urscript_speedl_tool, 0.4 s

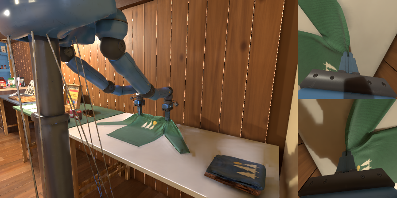R 150 388 1284, 0 100 0, -61 0 -79, 3. L -81 390 1460, 0 100 0, 61 0 79, 4. Base. Camera 482, 0 17 98, 100 0 0

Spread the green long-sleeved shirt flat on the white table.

speedl(in_tool([-0.001, 0.001, -0.090, 0.00, 0.00, 0.00]), a=5) # right
rq_move(251) # right
speedl(in_tool([0.000, 0.000, -0.092, 0.00, 0.00, 0.00]), a=5) # left
rq_move(251) # left
set_base([0.000, 0.000, 0.000])
